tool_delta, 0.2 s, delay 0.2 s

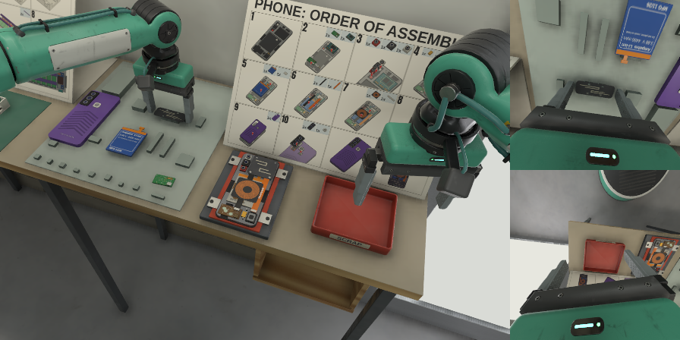R 227 429 318, 0 100 0, -100 0 2, 110. L -162 572 643, 0 100 0, -95 0 32, 82. Camera 594, 3 77 64, 100 -5 0

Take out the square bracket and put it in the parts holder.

R500500500500500500500 L501500495500500500498
